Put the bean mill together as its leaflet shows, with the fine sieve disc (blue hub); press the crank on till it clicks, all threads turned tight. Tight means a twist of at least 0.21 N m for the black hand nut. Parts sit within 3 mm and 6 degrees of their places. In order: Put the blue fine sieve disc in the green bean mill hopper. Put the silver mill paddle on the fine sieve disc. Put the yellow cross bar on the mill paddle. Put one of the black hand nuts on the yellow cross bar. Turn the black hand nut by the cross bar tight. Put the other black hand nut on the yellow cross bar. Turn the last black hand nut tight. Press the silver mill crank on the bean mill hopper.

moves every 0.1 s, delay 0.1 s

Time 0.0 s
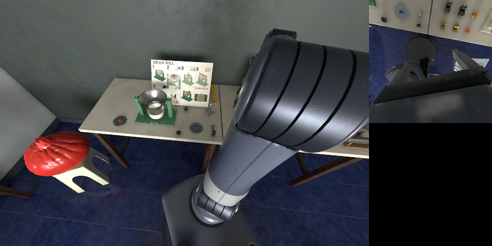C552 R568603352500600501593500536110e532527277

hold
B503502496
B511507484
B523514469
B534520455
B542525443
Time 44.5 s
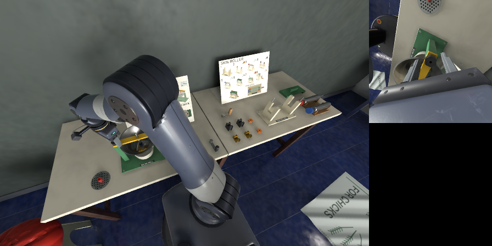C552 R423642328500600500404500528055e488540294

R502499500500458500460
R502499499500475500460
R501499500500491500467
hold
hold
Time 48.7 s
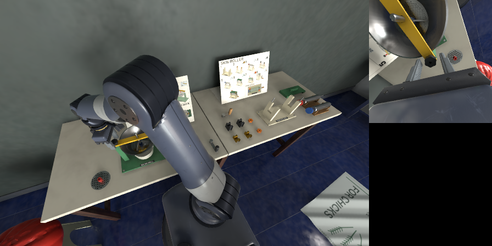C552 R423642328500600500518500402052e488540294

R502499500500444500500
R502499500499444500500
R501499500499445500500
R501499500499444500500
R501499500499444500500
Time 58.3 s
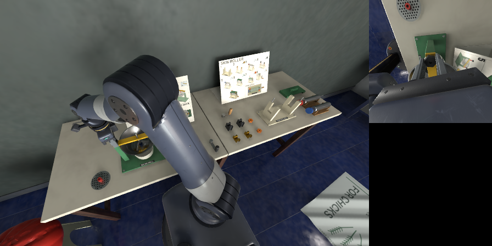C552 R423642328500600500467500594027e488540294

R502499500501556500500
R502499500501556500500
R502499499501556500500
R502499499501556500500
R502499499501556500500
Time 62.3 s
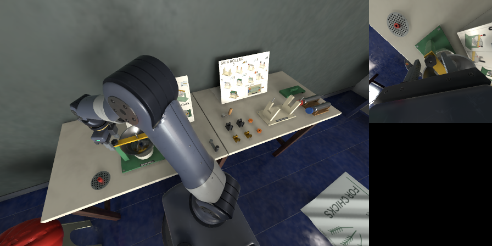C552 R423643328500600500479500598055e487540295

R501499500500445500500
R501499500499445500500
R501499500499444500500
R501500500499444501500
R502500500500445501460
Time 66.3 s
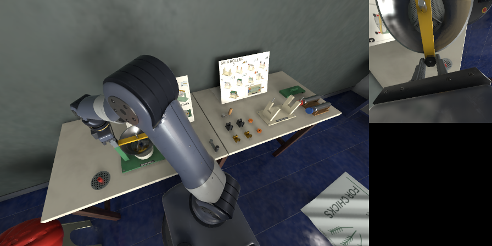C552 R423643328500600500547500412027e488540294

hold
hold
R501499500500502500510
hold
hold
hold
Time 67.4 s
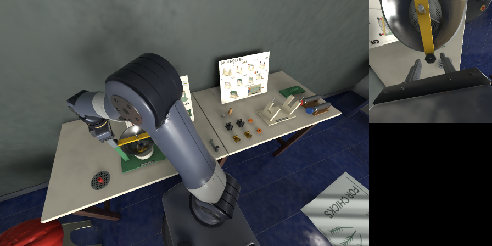C552 R424636328500600500549500413050e490538293

R524457516500482500500
R531464521500482500500
R538476525499482499500
R542487527499482499500
R543499528500482500500
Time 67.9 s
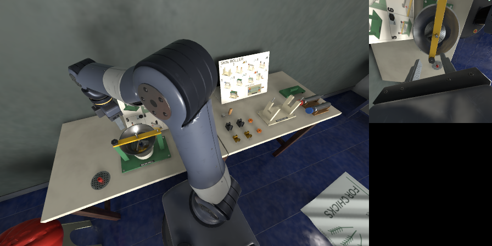C552 R439616339500600500576500435050e505532291

R544508528500482500500
R542518527500482500500
R539525526500482500500
R536530523500481500500
R534534521500481499500
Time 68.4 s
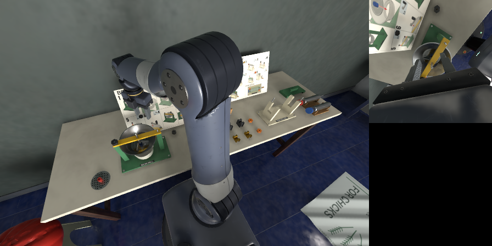C552 R461624354499600499594500465050e511532296

R531538519500482499500
R529540518501482500500
R526542517501482500500
R524543515500482500500
R522546513500482500500
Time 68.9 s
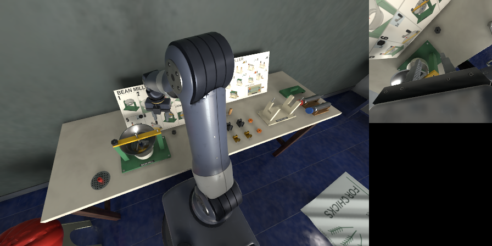C552 R476646365500600500600500498050e509537308

R521547512500482500500
R518546511500482500500
R515543510501483500500
R512536507501487500500
R509525504500491501500
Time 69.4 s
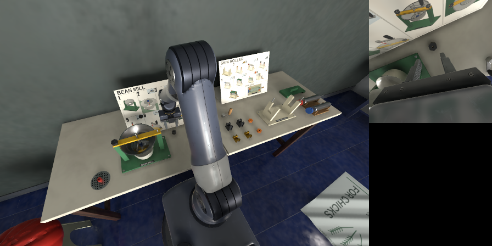C552 R485669371500600500596500528050e507545322

R505513502500495501500
hold
hold
hold
hold
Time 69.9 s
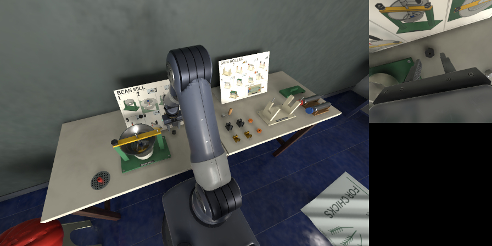C552 R487676372500600500593500536050e507549326

hold
hold
R500500499
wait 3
R500506500500503500500
R499513501500507500500
R499515502500507500500
R500513502501505500500
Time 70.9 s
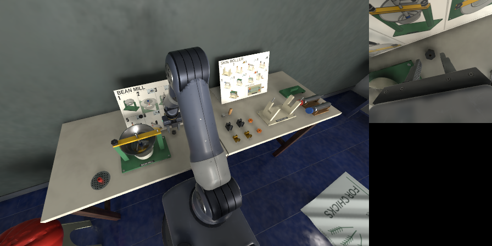C552 R486680372500600499596500529050e506551329

R500514500
R500515499
R500510500
R501503500
hold
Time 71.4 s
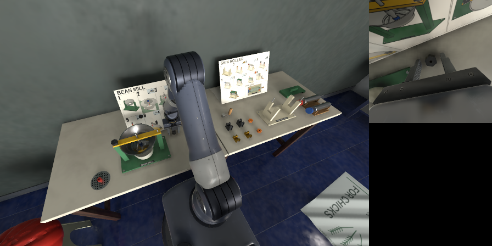C552 R486686373500600500596500527050e504555332

R501499499500500500460
R500499500500500500460
R500500500500500500460
R501501499500500500464
R501500499
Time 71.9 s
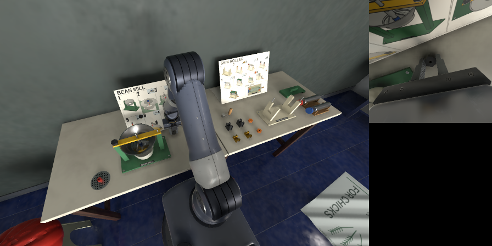C552 R486686373500600500596500527028e504555332

hold
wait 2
R501488499500497500500
R500476500500494500500
R499467501500490500500
R498464502500486500500
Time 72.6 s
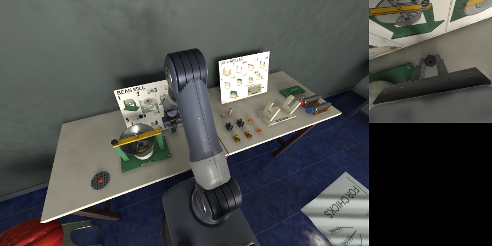C552 R486678373500600500593500536028e506550328

R496461503500483500500
R494460503499482500500
R491460504499481500500
R489460504500482500500
R488460503500482500500
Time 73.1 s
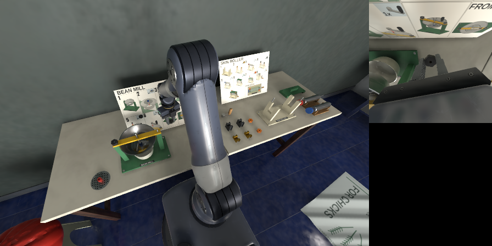C552 R482659375500600500578500562028e508543319

R487461501500481500500
R486462496500481500500
R486464489500482500500
R488469479499482500500
R491475471499482500500
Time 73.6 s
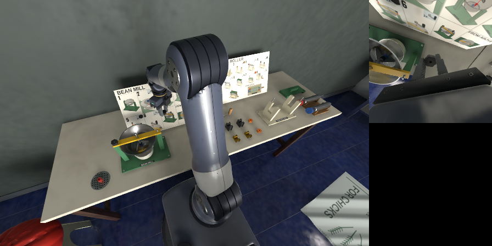C552 R475638372500600500553499585028e510537309

R494483464500481500500
R496491460500481500500
R497499460499482500500
R496505464499483500500
R495507471499486501500
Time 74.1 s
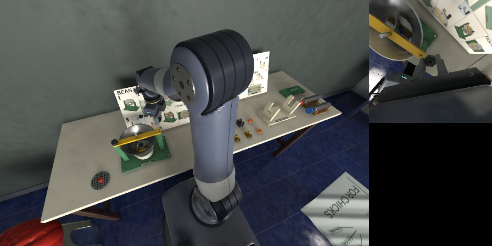C552 R471633351501600500517500599028e514530293

R495507480500487501500
R498504490500472500500
R500501497499454500500
R500500500499446500500
R501500501499445500500
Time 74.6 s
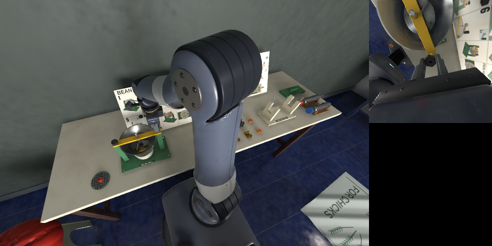C552 R470635345500600500455500589028e514530291

R501499500500445500500
R501499500500449501500
R501500500500467501500
R501500500500488500500
hold
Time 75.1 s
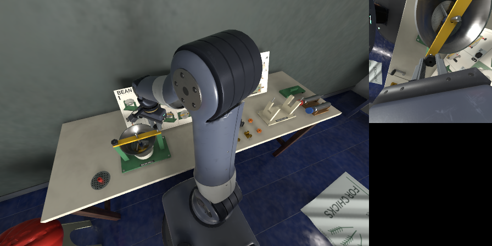C552 R470635345500600500408500540028e514530290

hold
R500505502
R500511503
R500512502
R500509500
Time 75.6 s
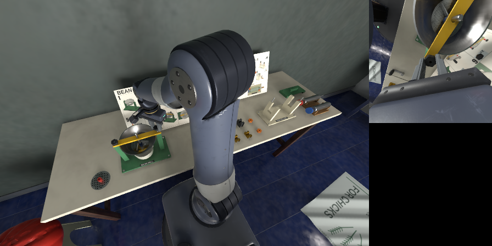C552 R470639346500600500408500540028e513531293

R501507499
R500508500500502500500
R500504500500511500500
R500501500500524501500
R500500500500539501500
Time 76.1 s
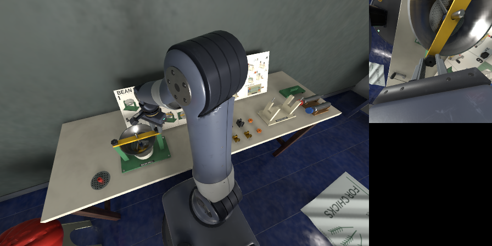C552 R470642346501600500413500550028e511531294

R500500500501550500500
R500500500501555500500
R500500500501556500500
R500500500501557500500
R500500500501556500500
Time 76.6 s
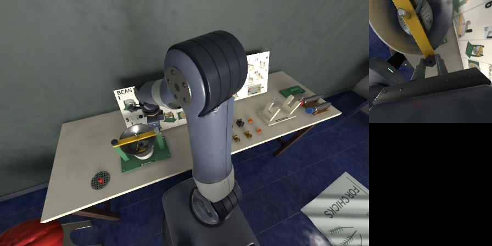C552 R470642346500600500500500600028e512531294

R500500500501556500500
R500500500501556500500
R500500500501556500500
R499500500501556500500
R499500500501556499500
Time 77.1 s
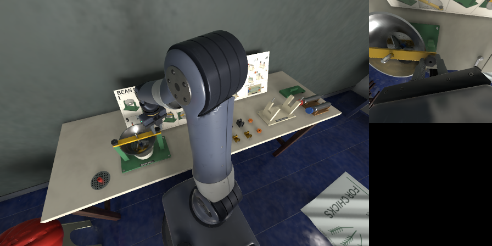C552 R470642346500600499581501559028e512531294

R500500500501556499500
R500500500501556499500
R499500500501557499500
R499500500501556499500
R499500500501556499500
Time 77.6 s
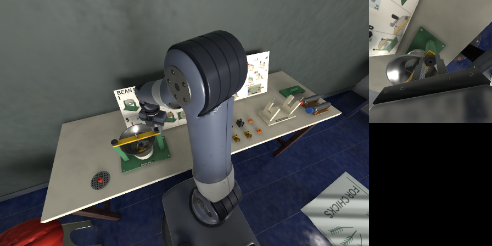C552 R470642346500600499591500459028e511531294

R499500500501556500500
R499500500501555500500
R499500500501556500500
R499500500501556500500
R499500500501556500500
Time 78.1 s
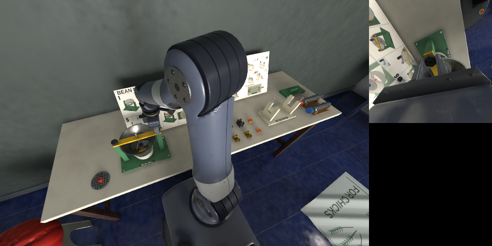C552 R470642346500600500511500401028e511531294

R499500500501554500500
R499500500501544500500
R499500500501532500500
R499500500501518500500
hold
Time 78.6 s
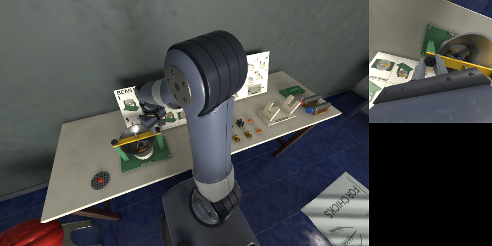C552 R470642346500600499436499424028e511531294

hold
hold
R499500500500481500527
R499500500500462500500
R500500500500451500500
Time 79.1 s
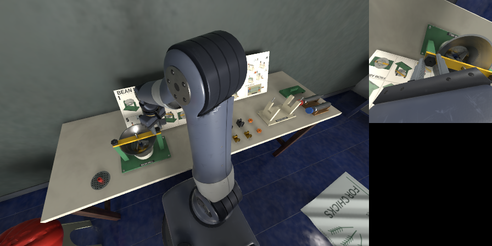C552 R469642346500600499458500409040e511531294

R501499500500447501500
R501499500500445501500
R501499500500444500500
R501500500500443500500
R501500500499443500500
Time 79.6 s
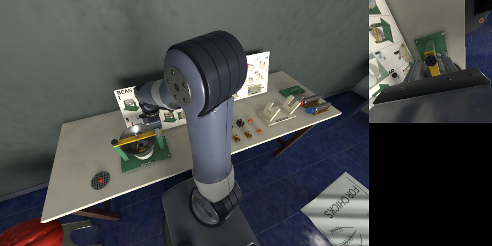C552 R469642346500600500555500417055e512531294

R501500499499444500500
R501499499499444500500
R501499500499444500500
R501499500499444501500
R501500500500445501500
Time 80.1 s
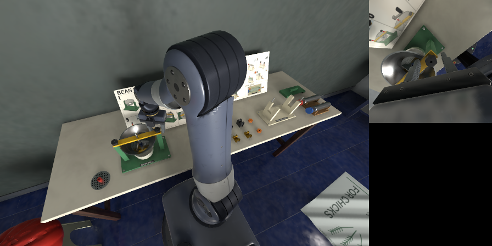C552 R470642346500600500600500505055e512531294

R501500500500444500500
R501500500499444500500
R501499500499444500500
R501499500500445500500
R500500499500445501500
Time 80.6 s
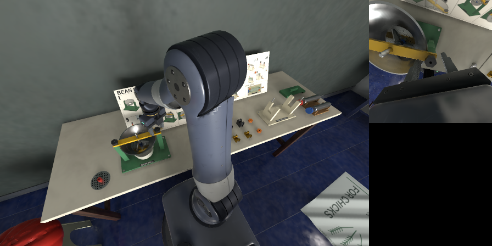C552 R470642346500600500555500584055e511531294

R500500499499444501500
R501499500499444500500
R501499500500444500500
R501500500500444500500
R501500500500445500500
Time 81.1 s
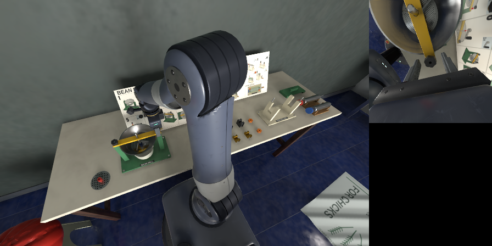C552 R470642346500600500446500584055e512531294

R501500500499446500460
R501499499499449500460
R501499500500456501460
R501500500500474501460
R501500500500491500500
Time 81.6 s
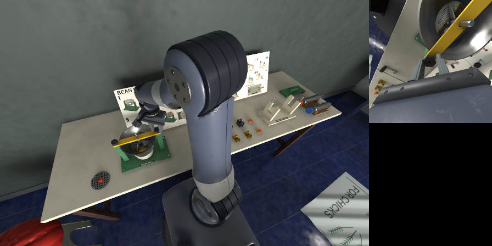C552 R470642346500600500402500518028e512531294

hold
hold
R500500500500519500500
R500500500500538500500
R500500500501549500500
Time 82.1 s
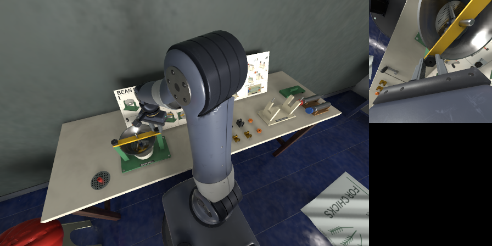C552 R470642346500600500409500542027e512531294

R500500500501553500500
R500500500501556500500
R500500500500556500500
R500500500500556500500
R500500500501556500500
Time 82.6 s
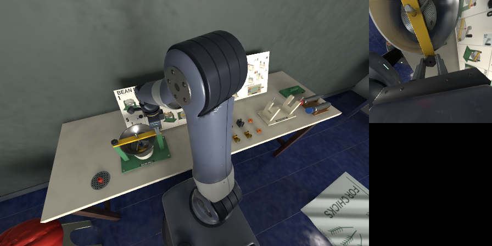C552 R470642346500600500489500599027e512531294

R500500500501556500500
R500500500501555500500
R500500500501555500500
R500500500501556499500
R500500500501556499500
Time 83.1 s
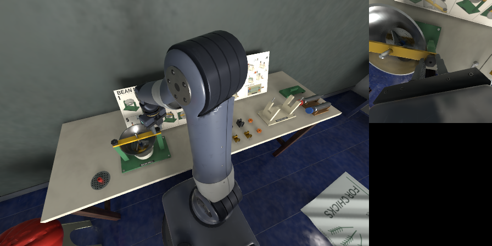C552 R470642346500600500580500560027e511531294

R500500500501556500500
R500500500501556500500
R500500500501556500500
R500500500501556500500
R499500500501556499500
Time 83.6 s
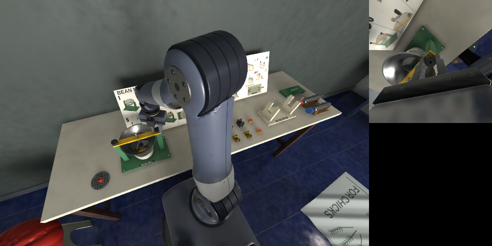C552 R470642346500600500596500471027e511531294

R499500500501557499500
R499500500501556500500
R499500500500556500500
R499500500500556500500
R499500500501555500500
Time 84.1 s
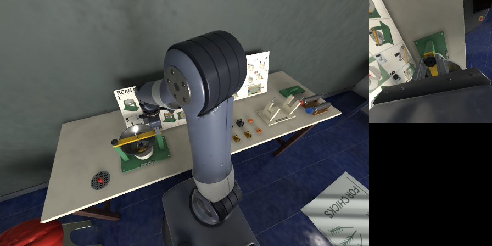C552 R470642346500600500512499401027e511531294

R499500500501555500500
R499500500501552500500
R499500500501544500500
R499500500501526500500
R499500500501509500500
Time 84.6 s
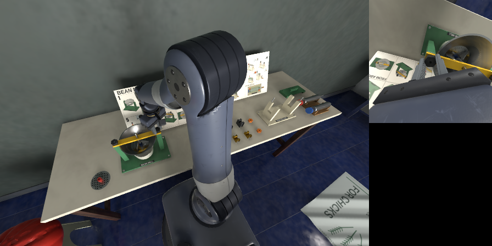C552 R470642346500600499438500422027e511531294

hold
hold
R499500500500478500528
R499500500500455501500
R500500500500445501500
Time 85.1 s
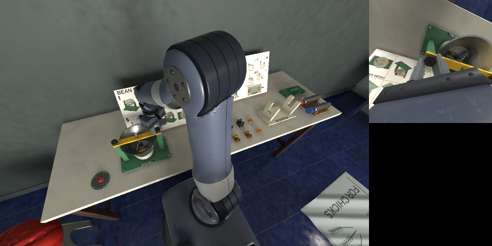C552 R469642346500600500462500407043e511531294

R502499500500445500500
R501499500500445500500
R501499500499444500500
R501500500499445500500
R501500500499445500500
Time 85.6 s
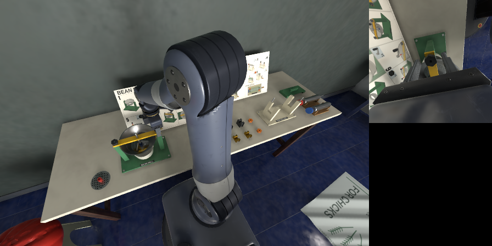C552 R470642346500600500561500420055e511531294

R501500499499444501500
R501499499499444501500
R501499500500444500500
R501500500500445500500
R501500500499444500500
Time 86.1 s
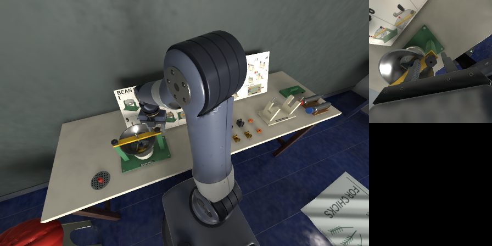C552 R470642346500600500599500512055e511531294

R501500500499444500500
R500499500500444501500
R500499500500444501500
R501499500499445500500
R501500500499444500500
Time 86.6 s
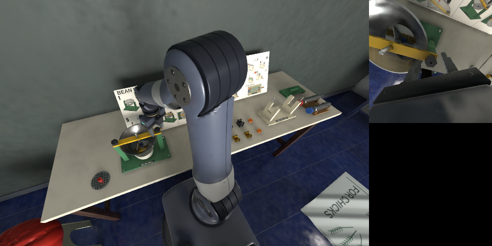C552 R469642346500600500540500592055e511531294

R501500499500443500500
R501500499500444500500
R501499500499445500500
R501499500499445500500
R501500500500444501500
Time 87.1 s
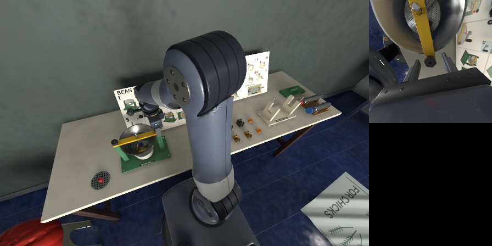C552 R470642346500600500441501581055e511531294

R501500500500444501460
R501499500499445500460
R500499500499450500460
R500500500500469500460
R501500499500489500462
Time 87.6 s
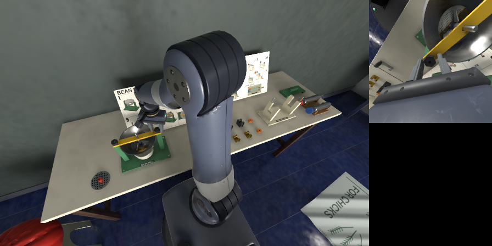C552 R470642346501600500400501505029e511531295

hold
hold
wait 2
R500500500501522501500
R499500500501545501500
R499500500501555500500
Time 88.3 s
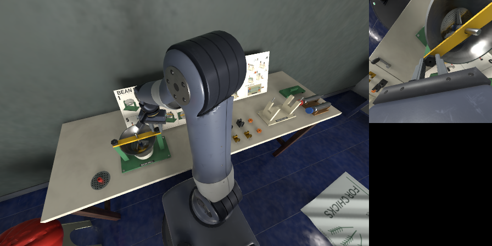C552 R470642346500600500403500525028e511531294

R499500500501555500500
R499500500501557500500
R499500500501557500500
R499500500501557500500
R499500500501557500500
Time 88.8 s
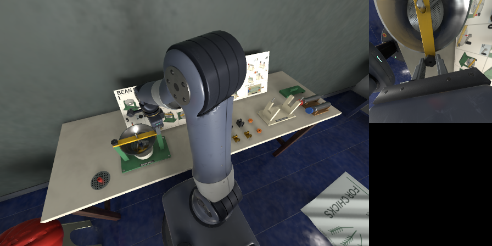C552 R470642346501600500471501596028e511531295

R499500500501557500500
R499500500501557500500
R499500500501557500500
R499500500502557500500
R499500500502557500500
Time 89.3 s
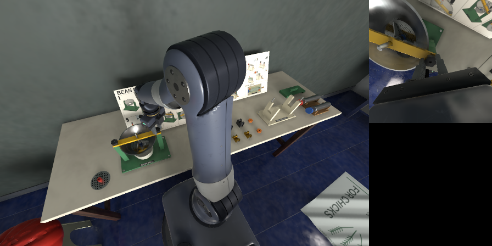C552 R470642346500600499568501573028e511531295

R499500500501557500500
R499500500501557500500
R499500500501557499500
R499500500501558499500
R500500500501557499500
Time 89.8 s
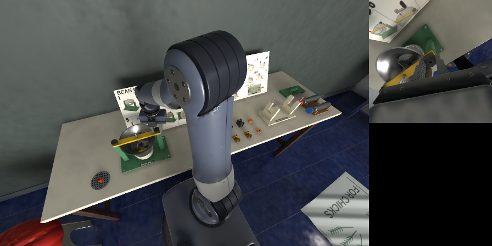C552 R470642346500600499597500478028e511531295

R500500500501556499500
R500500500501557499500
R500500500501558500500
R500500500501557500500
R500500500501557500500
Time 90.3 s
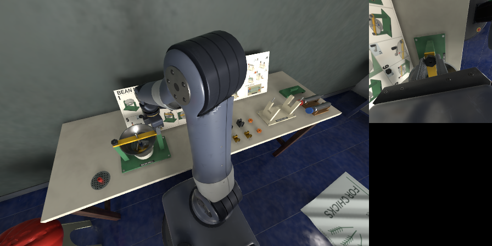C552 R470642346500600500540500408028e511531294

R500500500501556500500
R500500500501555500500
R500500500501550499500
R500500500501531499500
R500500500501512500500
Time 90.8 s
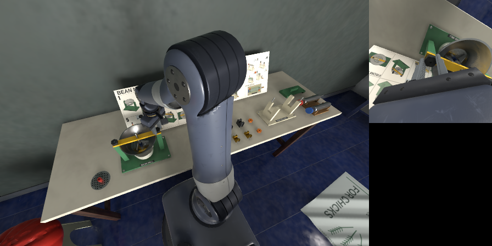C552 R470642346500600499444499417028e511531295

hold
hold
R500500500500481500527
R500500500500461500500
R500500500500450501500
